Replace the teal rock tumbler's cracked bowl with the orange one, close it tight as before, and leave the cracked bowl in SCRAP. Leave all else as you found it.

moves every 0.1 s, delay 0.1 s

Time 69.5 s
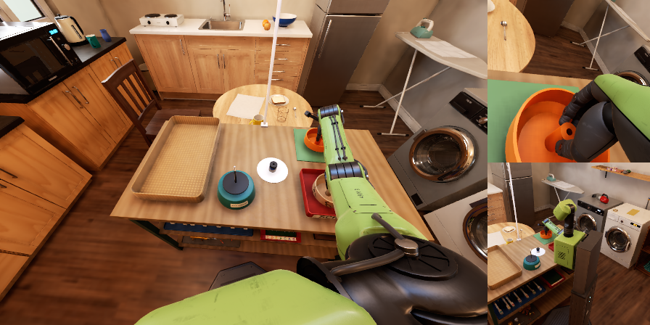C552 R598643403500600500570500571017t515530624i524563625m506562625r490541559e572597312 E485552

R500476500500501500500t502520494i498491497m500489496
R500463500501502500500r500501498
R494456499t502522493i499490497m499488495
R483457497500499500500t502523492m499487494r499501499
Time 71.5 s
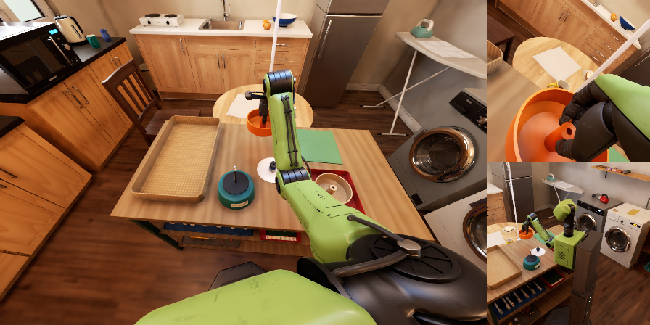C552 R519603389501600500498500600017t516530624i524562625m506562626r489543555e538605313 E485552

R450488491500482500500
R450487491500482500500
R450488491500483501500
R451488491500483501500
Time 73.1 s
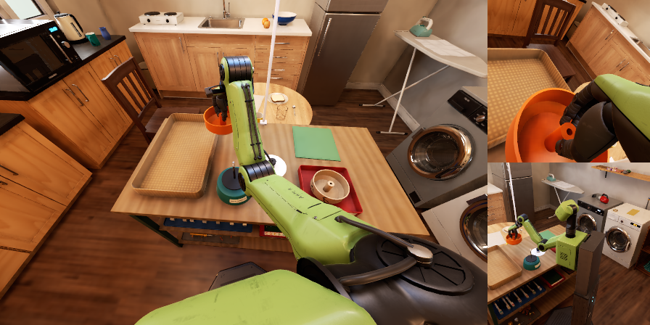C552 R481595381500600500452500588017t516530624i523562625m506562625r489543555e510597313 E485552

B442500500
B440500501
B441500501
B446500500
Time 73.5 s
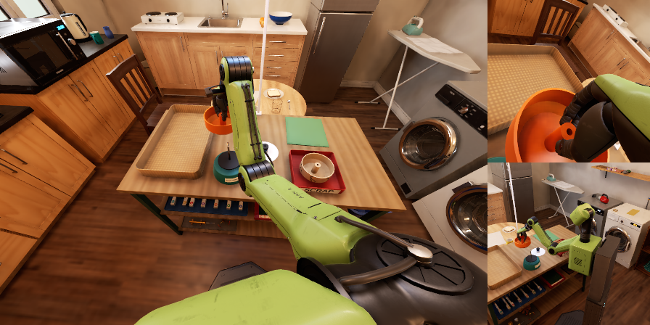C552 R480594382500600500452500588017t516530624i523562625m506562625r489543555e509597316 E485552

Rt502522493m499486494 B454500500
B465500500
B479500500
hold
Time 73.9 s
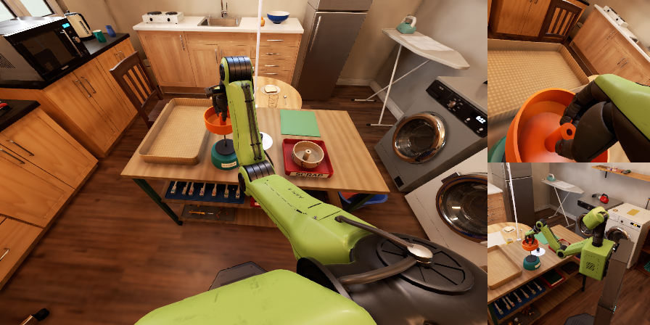C552 R480594382500600501452499588017t516529625i523562625m506561625r489543555e510597314 E485552

hold
hold
hold
Ri499490497m500487493
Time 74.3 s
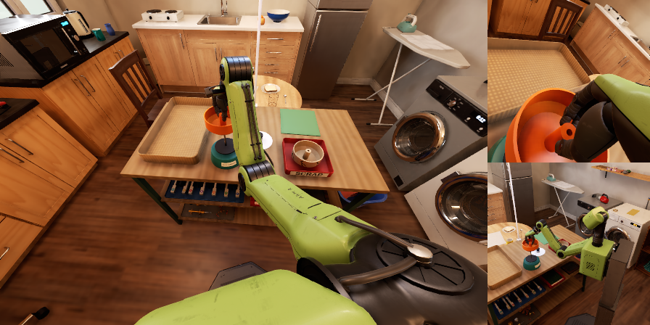C552 R481595382500600500452500588017t516529625i523562625m506561625r489543555e511597312 E485552

hold
hold
R499502504
R499504505500501500500
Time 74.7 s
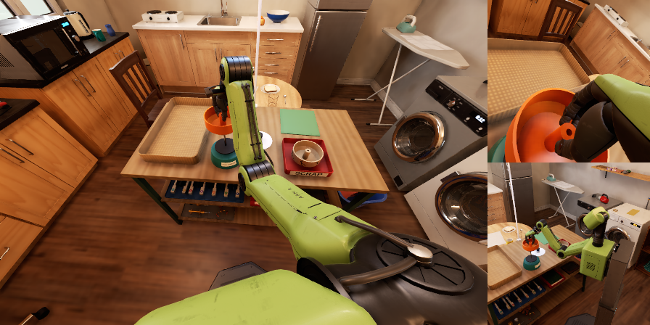C552 R480595382500600500452500588017t516529625i523562625m506561625r489543555e510597312 E485552

R499505504
R499507503
R500505502
hold
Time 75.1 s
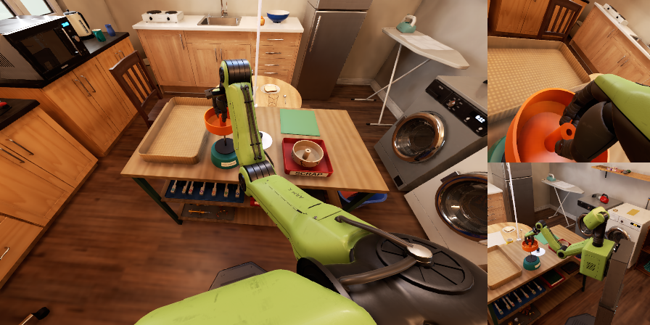C552 R480597384500600500453500588017t516529625i523562625m506561625r489543555e511597313 E485552

R500499499500500500500
hold
hold
Rt500523492
R500500500
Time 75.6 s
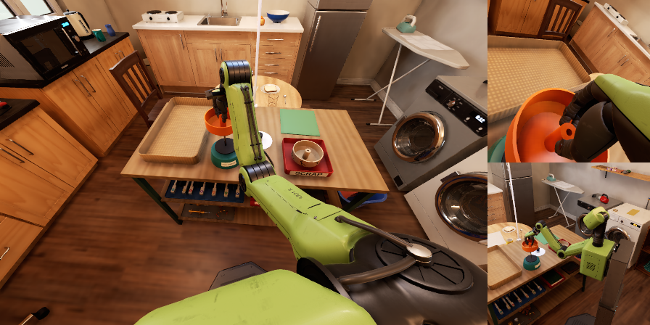C552 R480598384500600500453500588017t516529625i523562625m506561625r489543555e511597312 E485552

R500502499
R500503499500499499500
R500503499
R499503500499499499500
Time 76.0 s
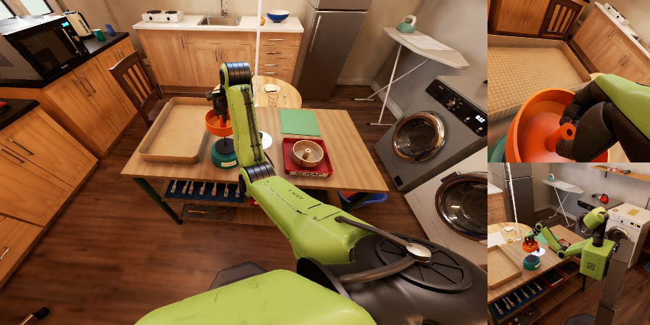C552 R480599384500600500452500588017t515529625i523562625m506562625r489543555e511598312 E485552

R499504500499499499500
hold
R500501499
hold
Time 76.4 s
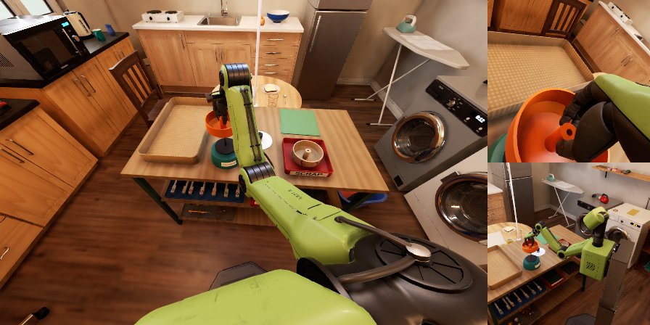C552 R480600384502600499451502587017t515529624i523562625m506562625r489543555e511598312 E485552

hold
Rt502523492
R500505500
R500513500501499500500
R500521500
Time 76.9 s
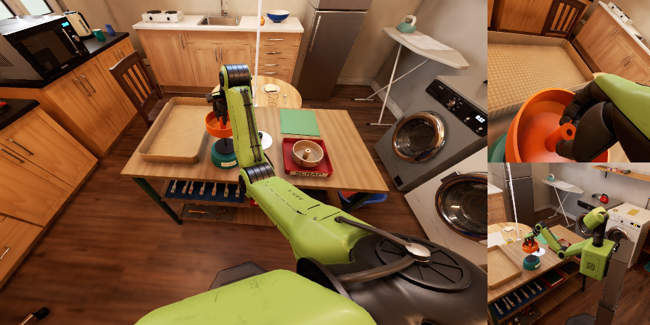C552 R480601383502600499451502587017t515529624i523562625m506562625r489543555e511599312 E485552

R500525500
R500527500
R500527500
R500527499
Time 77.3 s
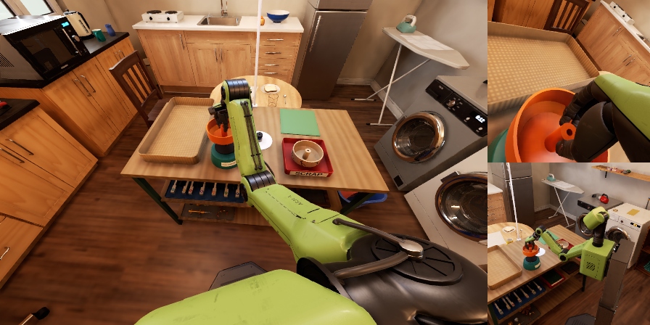C552 R480611384502600500450501587017t515529624i523562625m506562625r489543555e512604308 E485552

R500526499
R500521500
R500514500
R500507500t503522493
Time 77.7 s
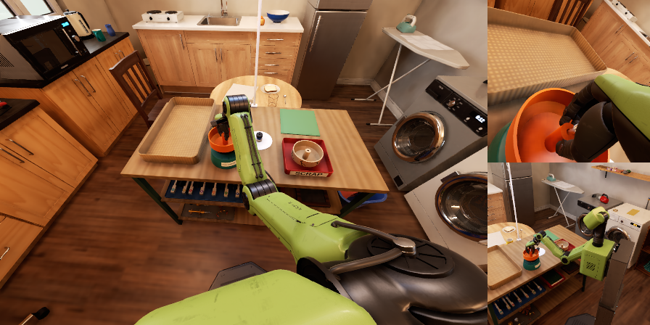C552 R480623383502600500450501587017t515529624i523562625m506562625r489543555e513609304 E485552

R500503500
R500500500
hold
hold
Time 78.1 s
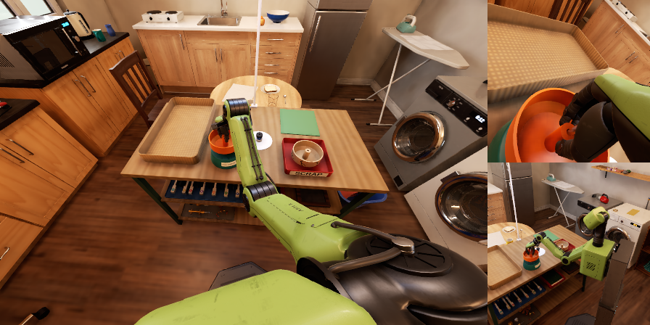C552 R480624384502600500450501587017t515529625i523562625m506562625r489543555e513610303 E485552

Rt501512497i499495499m500493497
R500498500t499500500i500500501m500499500
R500489500500501501500t500499500i500501500m500502500
R500477500500502502500t500498500i500503500m500503500
R501463500500502501500t500497499i500504499m500503499
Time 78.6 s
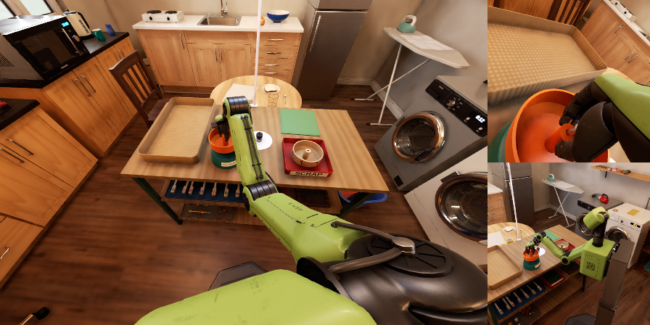C552 R480621383501600500451501587021t515527625i524563626m506564625r489543555e513609303 E485552

R503455502500502500500t500493500i500508500m500508500r500499503
R515463510500506500500t500486500i500515500m500515500r501498506
R528478520500512500500t500484500i500518500m500518500r501497507
R538494527500515500500r500499506
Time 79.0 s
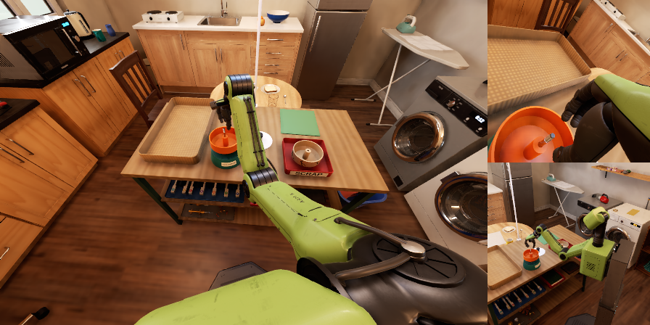C552 R484606387500600500458500591043t515517625i524575626m506575625r490541560e514602310 E485552

R543504529500516500500m500507500r500500504
R543509529500516500500r500500503
R543512530500515500500
R543515530500514500500r500500501
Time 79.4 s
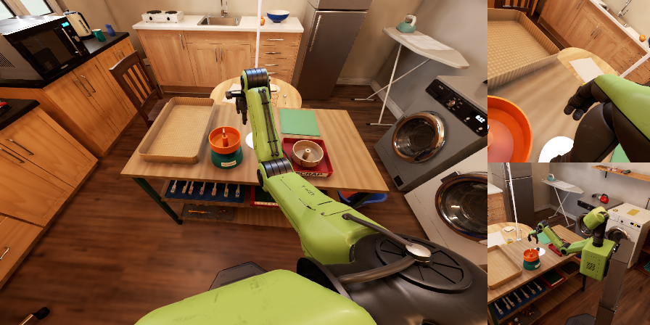C552 R502607399500600500480500598061t515508624i524585625m506585625r490540565e524598316 E485552

R542517528501513500500
R538526525501511500500
R531535520500508500500
R519543512500505500500
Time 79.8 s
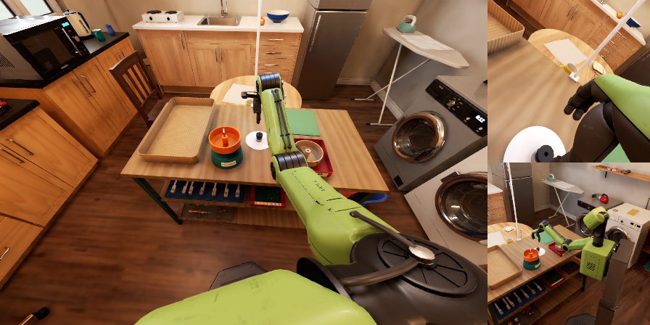C552 R518617411500600499498501600062t515508624i524585625m506585625r490540566e533595320 E485552

R508546505
R502539501
R501527499
R500514499
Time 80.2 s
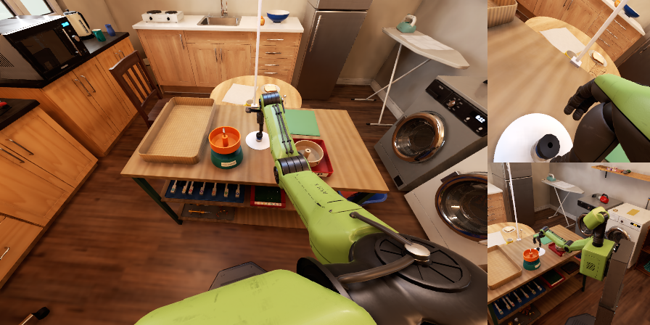C552 R522634413500600499501501600062t515508624i524585625m506585625r490540566e536598318 E485552

hold
hold
hold
R499510500500499500500t500505500i500494500m500495500
R499521500
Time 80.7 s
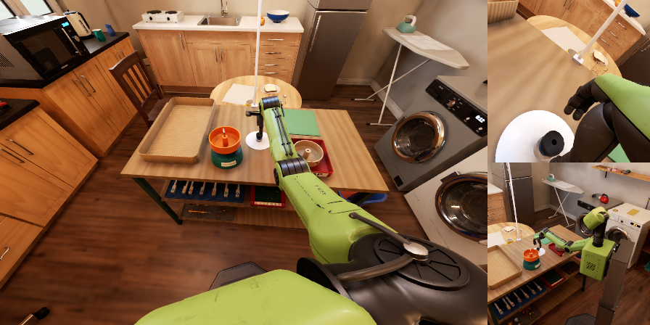C552 R522637413500600500501500600062t515508624i524585625m506585625r490540566e536600317 E485552

R499530500500499500500t500505500m500495500
R500533500t500504500i500495500m500495500
R500528499500499500500t500504500i500495500m500495500
R500519500t500504500i500495500m500495500
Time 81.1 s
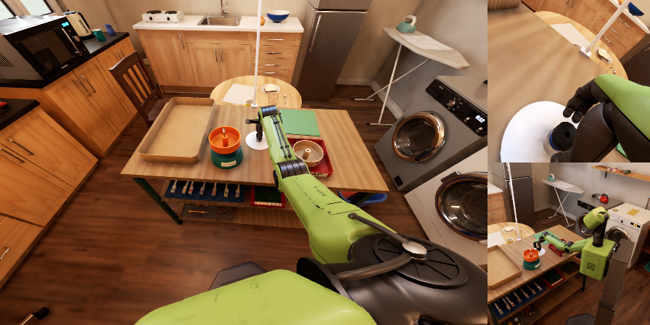C552 R522648413500600499500501600050t515514624i524579625m506579625r490540566e536601316 E485552

R500509500t500504500i500495500m500495500
Rt500504500i500496500m500495500
Rt500504500i500496500m500495500
Rt500504500i500496500m500495500
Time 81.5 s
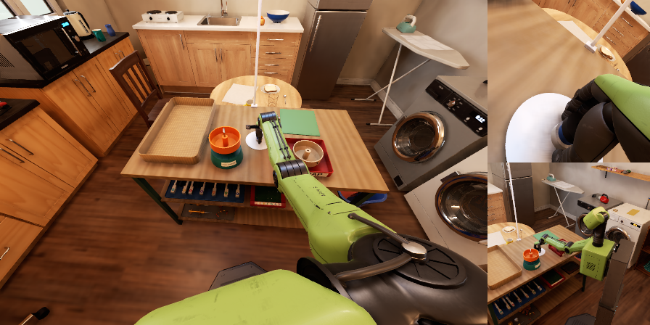C552 R522653413500600500499500600039t515518624i524572625m506573625r490540566e536601316 E485552

Rt500505500i500496500m500495500
Rt500505500i500496500m500495500
Rt500501500i500496500m500500499
Rt500505499i500498500m500498499
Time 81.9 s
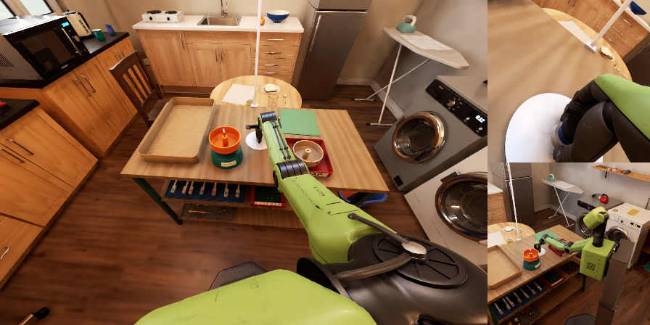C552 R522653413500600500499500600031t515522625i524567625m506568626r490540566e536601316 E485552

R500499500t501514497i499495499m500494498r500500498
R500494500t502522494i499492497m500490497r500500497
R500486500t501517496i499493498m500492498
R500476500t501517496i499492498m500491497r500500497
R499468500500501500500t501516496r500500497
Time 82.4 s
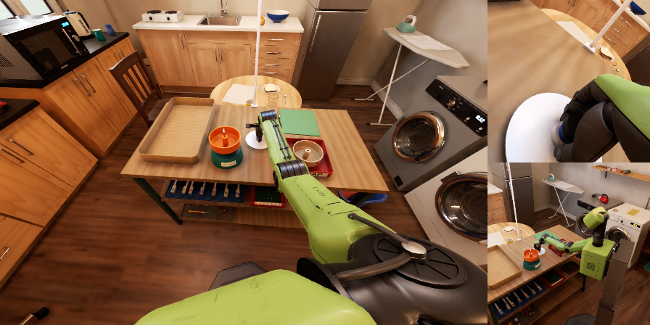C552 R522651413500600500499500600028t515524624i524567625m507568625r490540563e536601316 E485552

R499460500
R500455500t501519495i498490497m499489496r500500497
R500454500500501500500t502521494i498489497
R499455500t502523494i498488497m499488496r500501497
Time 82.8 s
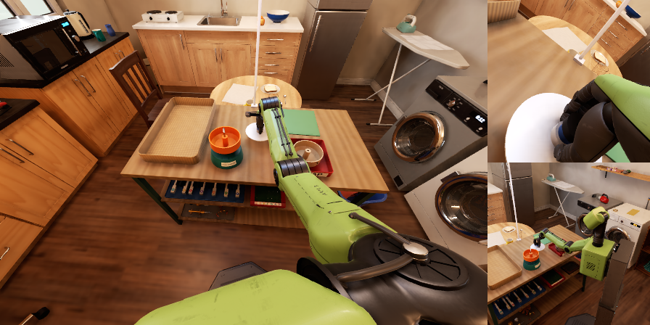C552 R522635413500600500500500600028t515524624i524567625m507567625r490540560e536599318 E485552

R495456497500499500500t502523493
R490457493500497500500
R481466486500495500500r500501499
R472473481500492500500
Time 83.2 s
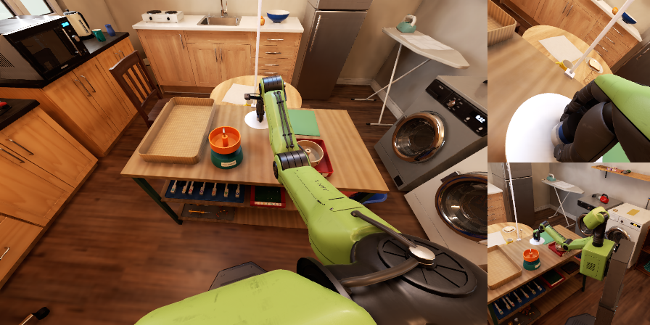C552 R520616411500600500499500600027t515524624i524567625m506567625r490541557e535595320 E485552

R467481477499490500500
R465486476500489500500r500501499
R464489475500488500500
R463490475499487500500
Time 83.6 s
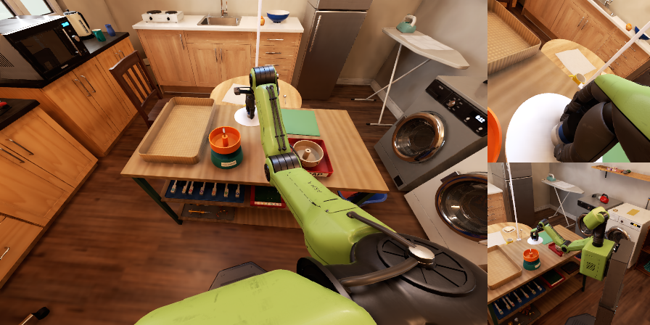C552 R507607402500600500485500599027t515524624i524567626m506567626r490542556e528597318 E485552

R463493474499487500500
R462496474500487500500
R464498475500487500500
R467500477500487500500
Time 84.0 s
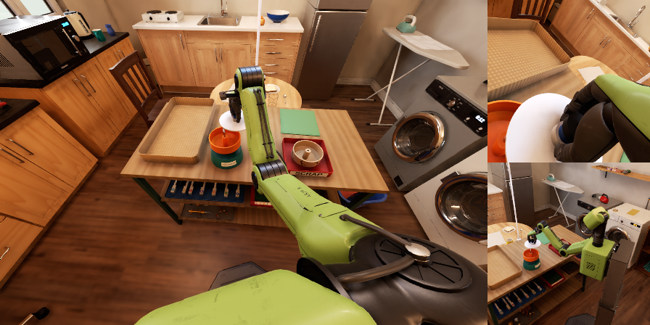C552 R491604391500600500466500594027t515524624i524567626m506567626r490543556e519599314 E485552

R475504483500490500500
R484507490499494500500
R492506495
hold
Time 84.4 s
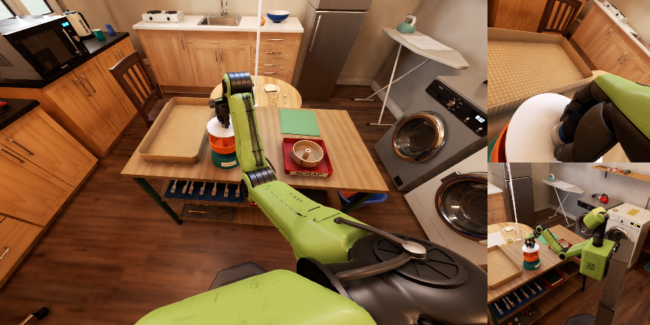C552 R481605384500600500453500588027t515524624i524567626m506567626r490543556e512602310 E485552

hold
R500499500
hold
R500501500
R499503500501499500500
R499504500
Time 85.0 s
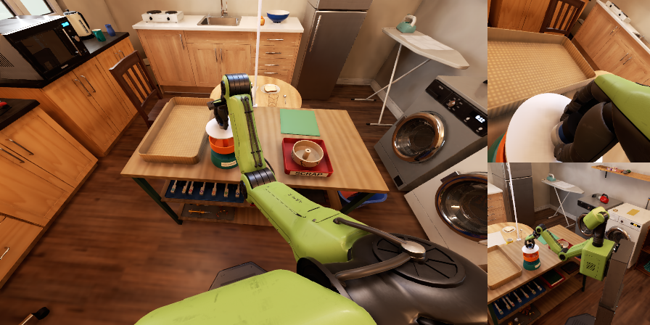C552 R480606384500600499452500588027t515524624i524567626m506567626r490543556e512602309 E485552

R500503500
R500503500
R500504500500499499500
hold
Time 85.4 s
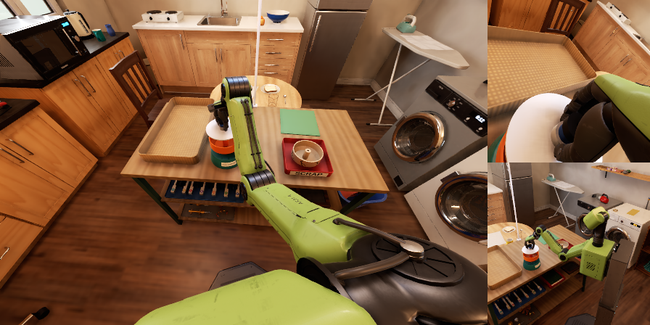C552 R480608384500600500452500588027t515524624i524567626m506567626r490543556e512603309 E485552

R500500500500500500500
hold
hold
R500504500
R500508500
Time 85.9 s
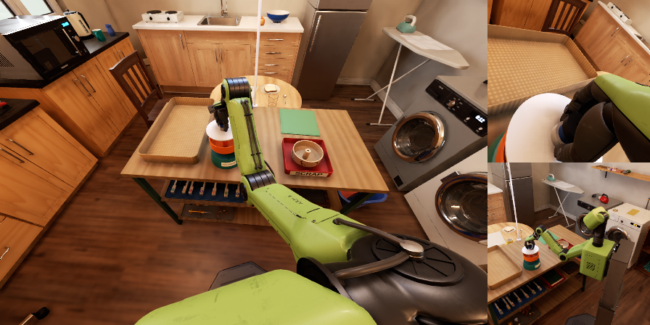C552 R480608384501600500451500587027t515524624i524567626m506567626r490543556e512603308 E485552

R500510499t501522493
R500509500
R500509500
R500509500
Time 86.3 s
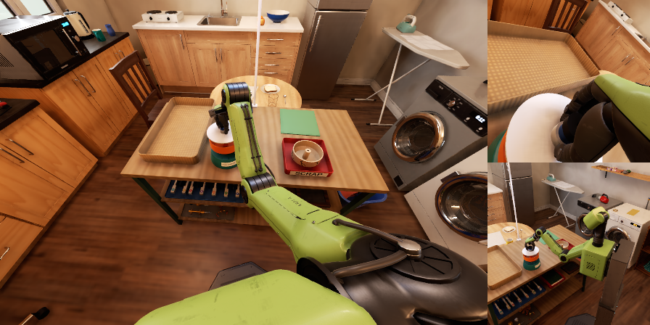C552 R480612384501600500451500587027t515524624i524567626m506567626r490543556e512605307 E485552

R500510500
R500509500
R500508500
R500507500
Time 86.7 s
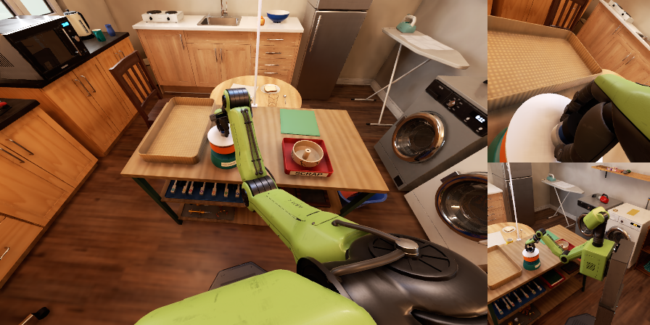C552 R480617384501600500451500587027t515524624i524567625m506567625r490543556e513607306 E485552

R500505500
hold
hold
hold
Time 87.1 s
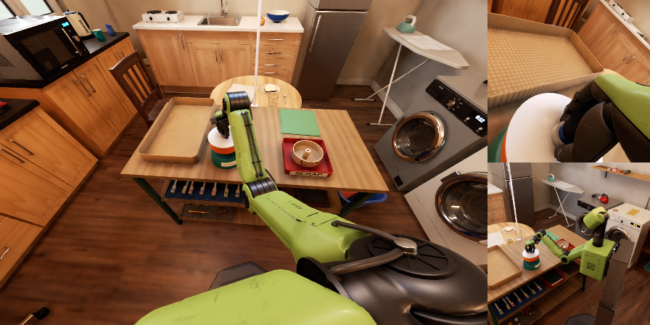C552 R480619384501600501451500587028t515523624i524567625m506567625r490543556e513608305 E485552

Rt501512498i499494498m500494498
R500499500t500501500i500499500m500499500
Rt500499500i500502500m500501500
R500498500t500498500i500503500m500503500
R500495500t500497500i500504500m500504500
R500490500500501501500t500493500i500509500m500509500r500499502
R500488499t500491500i500511500m500511500r500499505
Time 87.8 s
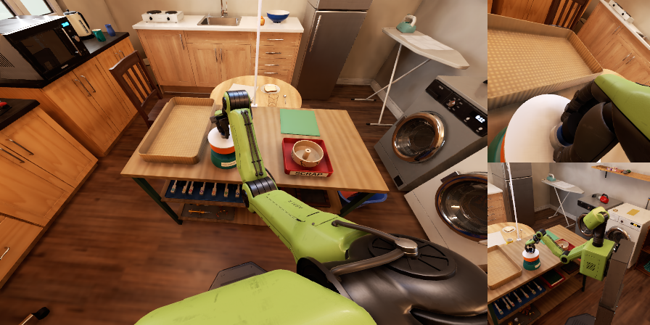C552 R480617384501600500451500587035t515520624i524571626m506571626r490543556e513607305 E485552

R501487499t500494500r500499506
R501487500r500499506
R501488499i500501500r500499505
R504493492499500500500r500499504
